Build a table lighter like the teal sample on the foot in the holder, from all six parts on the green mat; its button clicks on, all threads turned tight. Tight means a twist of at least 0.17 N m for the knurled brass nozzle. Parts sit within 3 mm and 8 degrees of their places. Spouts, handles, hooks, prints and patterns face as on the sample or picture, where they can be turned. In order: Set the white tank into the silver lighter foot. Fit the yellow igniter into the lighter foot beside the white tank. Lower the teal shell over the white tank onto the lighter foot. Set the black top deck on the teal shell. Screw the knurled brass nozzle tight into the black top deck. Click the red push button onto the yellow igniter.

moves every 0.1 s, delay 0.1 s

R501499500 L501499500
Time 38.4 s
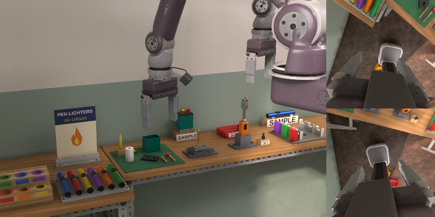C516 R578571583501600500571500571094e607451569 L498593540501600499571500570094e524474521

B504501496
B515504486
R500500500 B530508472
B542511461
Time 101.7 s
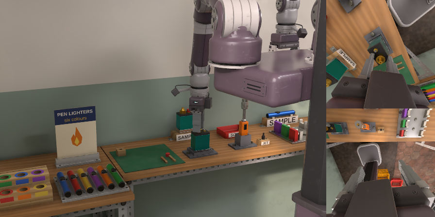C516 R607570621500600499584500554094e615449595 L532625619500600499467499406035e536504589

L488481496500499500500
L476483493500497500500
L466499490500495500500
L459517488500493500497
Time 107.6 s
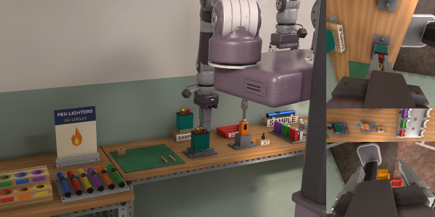C516 R607570621500600499584500554094e615449595 L538624621500600499538500407014e540505589

L500506499
L500509498
L499511498
L499513498
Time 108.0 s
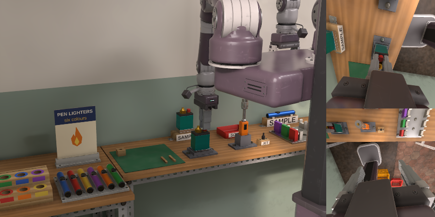C516 R607570621500600499584500554094e614449596 L538624621500600500538500407014e540506589

hold
hold
hold
L500507497
L500503497
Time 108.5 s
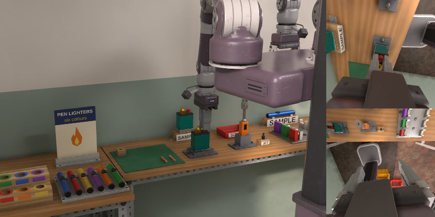C516 R607570621500600499584500554094e614449596 L538625621500600500538500407014e540506589

L499501498
L500500498499500500511
hold
L500500498
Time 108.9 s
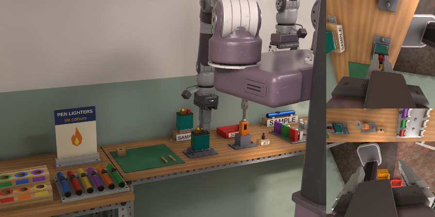C516 R607571622500600499584500554094e615449595 L538625621500600499538499407014e540505589

hold
L499497499
L500490499
L501482497
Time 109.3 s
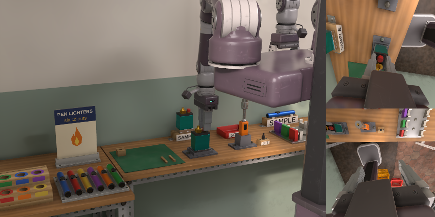C516 R607570621500600499584500554094e615449595 L538624621500600499538499407025e540504589

L503471490
L506463482
L511467471
L514477463
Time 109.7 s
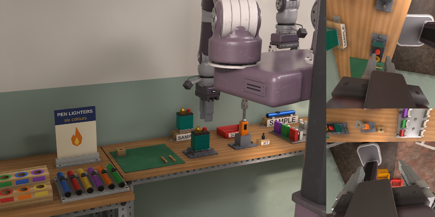C516 R607570621500600499584500554094e615449595 L540611616500600500538500408025e542490584

L513486468
L508492478
L504496490
L501499496
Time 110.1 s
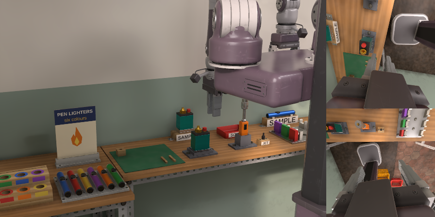C516 R607570621500600499584500554094e615449595 L544606605500600500538500407025e545484581

hold
hold
L500499499
hold
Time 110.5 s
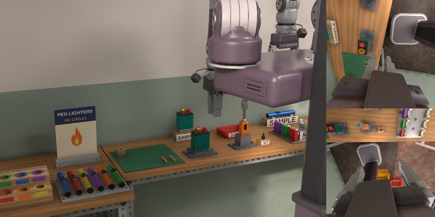C516 R607570621500600499584500554094e615449595 L544606605500600499538499407025e545483581

hold
hold
hold
hold
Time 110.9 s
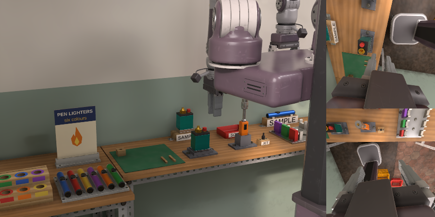C516 R607570621500600499584500554094e615449595 L544606605500600499538499407025e545483581

hold
hold
hold
hold
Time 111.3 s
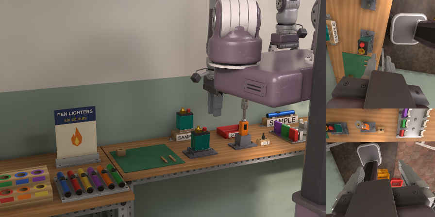C516 R607570621500600499584500554094e615449595 L544606605500600499538499407025e545483581

done
